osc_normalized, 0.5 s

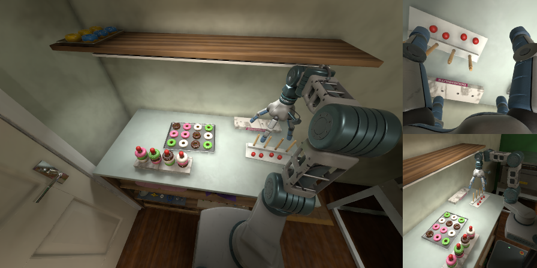R 525 -101 226, 0 4 -100, 50 87 3, 160, tips 0 -93 158, 93 0 158, 0 93 158, -93 0 158. Base. Camera 18 174 707, 66 9 -75, 14 -99 0

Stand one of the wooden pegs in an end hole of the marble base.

[0.118, 0.057, -0.233, -0.043, 0.005, -0.475, -1.00, 0.000, 0.000, 0.000, 0.000, 0.000, 0.000, 0.000, 0.000, 0.000, 0.000, 0.000, 0.000, 0.000, 0.000, 0.000]
